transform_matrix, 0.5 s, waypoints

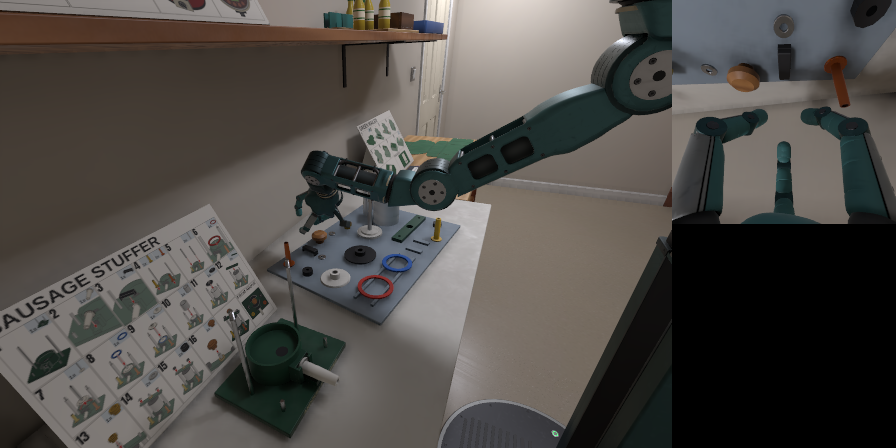R 722 -33 971, 62 -13 -77, 56 76 32, 46, tips 0 -31 152, 27 16 153, -27 16 153. Base. Camera 238 673 1414, 42 -77 -47, -89 -46 -5
matrix: -0.546 0.559 0.625 0.722 0.630 0.765 -0.134 -0.033 -0.553 0.321 -0.769 0.971; gripper: 0.046; thumb: 0.000 -0.031 0.152; index: 0.027 0.016 0.153; middle: -0.027 0.016 0.153
base: 0.000 0.000 0.000

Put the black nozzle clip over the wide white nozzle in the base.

matrix: -0.544 0.559 0.626 0.722 0.631 0.764 -0.134 -0.033 -0.553 0.322 -0.768 0.921; index: 0.028 0.016 0.153
